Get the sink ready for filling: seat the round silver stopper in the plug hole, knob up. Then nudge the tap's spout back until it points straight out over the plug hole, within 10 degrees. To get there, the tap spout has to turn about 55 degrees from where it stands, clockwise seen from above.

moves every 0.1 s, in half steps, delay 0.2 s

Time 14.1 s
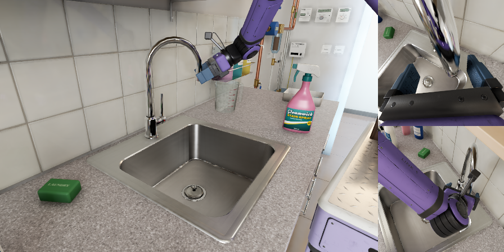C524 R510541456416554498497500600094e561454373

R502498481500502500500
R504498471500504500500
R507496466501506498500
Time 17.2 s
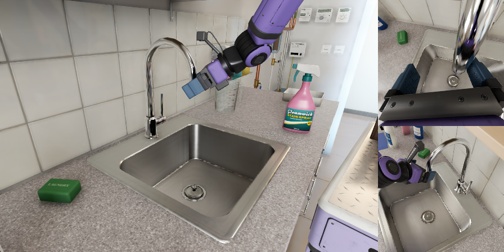C524 R503540410420558516519499598094e574436339

R574492502
R581490499
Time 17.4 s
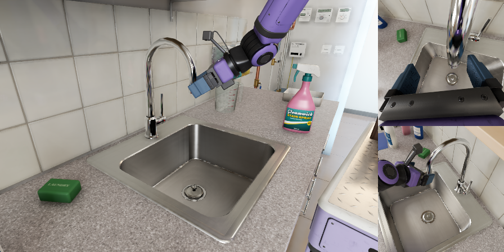C524 R508540411420558516519499598094e576435339

R579488496
R567490493
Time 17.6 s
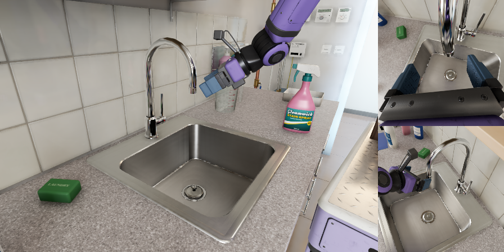C524 R513539411420558516519499598094e580433340

R547494493
R532496497
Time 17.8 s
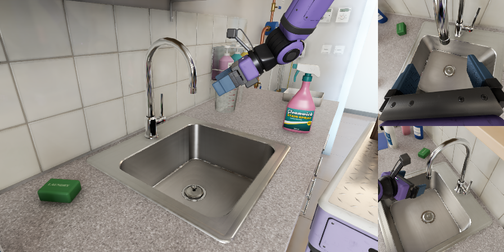C524 R524538410420557516519499598094e586430341

R516498498
hold
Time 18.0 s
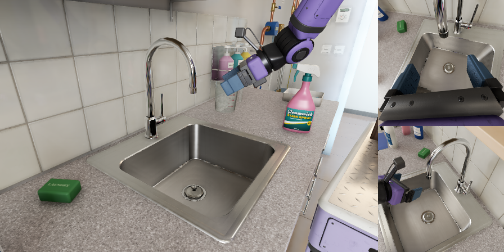C524 R527538410420557516519499598094e590428341

hold
hold
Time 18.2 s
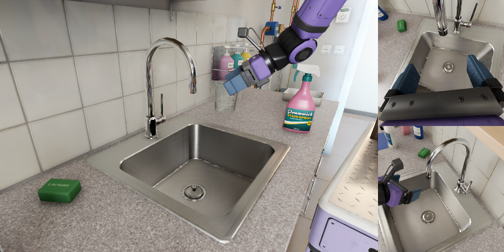C524 R529538409420557516519500598094e591428341

hold
hold
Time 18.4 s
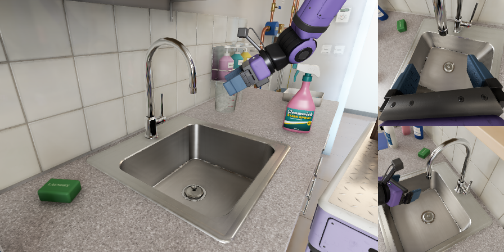C524 R529538409420558516519500598094e591428341

hold
hold
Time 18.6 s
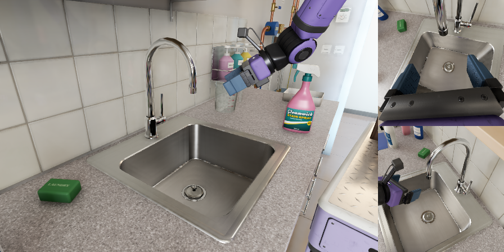C524 R529538409420558516519500598094e591428341

hold
hold
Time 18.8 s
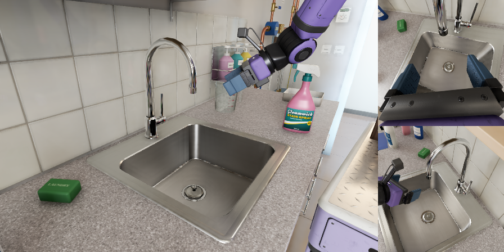C524 R529538409420558516519500598094e591428341

hold
hold
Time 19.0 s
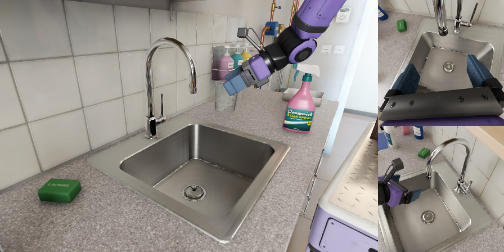C524 R529538409420558516519500598094e591428341

done
